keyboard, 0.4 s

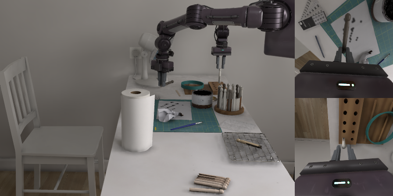R 446 560 2378, 0 100 -1, -99 0 -13, 21. L 78 559 1984, 0 100 0, 78 0 -62, 11. Base. Camera 687, 0 31 95, 100 0 0

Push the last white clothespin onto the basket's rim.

R> f66 L> x11
